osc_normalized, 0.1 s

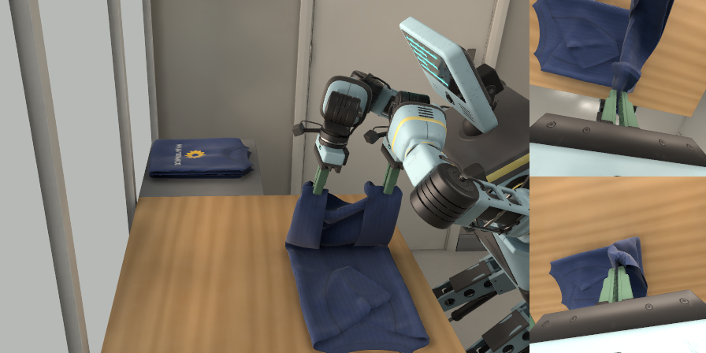R 545 62 234, 20 -1 -98, -1 -100 0, 4. L 371 67 234, 14 1 -99, -1 -100 -1, 7. Base. Camera 804 1257 874, -10 -89 -45, -100 9 3

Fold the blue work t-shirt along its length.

[0.000, 0.000, 0.000, 0.000, 0.000, 0.000, 0.96, 0.000, 0.000, 0.000, 0.000, 0.000, 0.000, 0.86, 0.003, 0.101, 0.000]
